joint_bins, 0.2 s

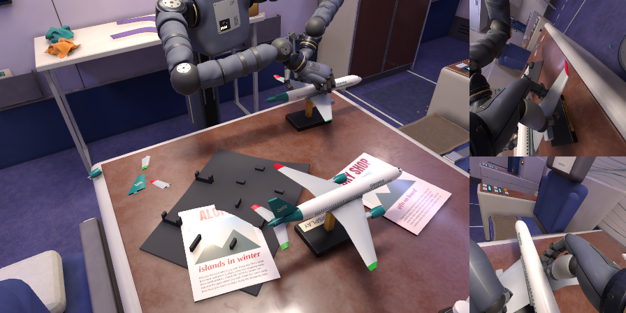R joints 69 33 -75 104 52 -52 52, 563 12 860, 2 34 -94, 88 44 17, 0, tips 13 42 123, 24 56 125, 6 56 125, -10 40 66, -22 39 60. L joints 89 44 -104 118 90 -32 -42, 447 24 827, 35 -17 -92, 26 96 -7, 28, tips 21 -25 123, 24 -67 125, 6 -69 124, -10 -43 56, -22 -42 50. Torso joints 585. Base. Camera 1138 -938 1444, -58 52 -62, 70 71 -7

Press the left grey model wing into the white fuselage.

128 128 128 128 128 128 128 37 130 126 128 128 128 128 128 128 128 128 128 128 128 128 128 128 128 128 128 128 128 128 37 125 128 128 128 128 128 128 128 129 128 128 128 128 128 128 128 128 128 128
